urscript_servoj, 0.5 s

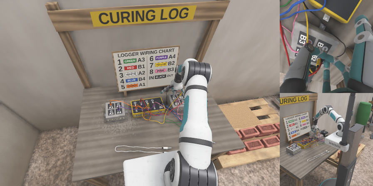R joints 21 65 67 0 47 7, 680 -241 117, 1 -1 -100, 88 -47 1, 0, tips 0 -9 130, 103 -33 137, 3 1 131, -5 9 130, -100 -33 139. Torso joints 884. Base. Camera 20 173 976, 63 -12 -76, -18 -98 0
servoj([0.3725, 1.1371, 1.1756, -0.0037, 0.8163, 0.1193])
rq_move(255)
set_thumb([0.000, -0.009, 0.130])
set_index([0.103, -0.033, 0.137])
set_middle([0.003, 0.001, 0.131])
set_ring([-0.005, 0.009, 0.130])
set_little([-0.100, -0.033, 0.139])
set_torso([0.884])
set_base([0.000, 0.000, 0.0000])

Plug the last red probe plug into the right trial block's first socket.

servoj([0.3765, 1.1850, 1.1513, -0.0035, 0.7957, 0.1153])
set_thumb([0.000, -0.008, 0.133])
set_index([0.113, -0.037, 0.129])
set_middle([0.000, 0.000, 0.134])
set_ring([-0.004, 0.006, 0.133])
set_little([-0.113, -0.036, 0.129])
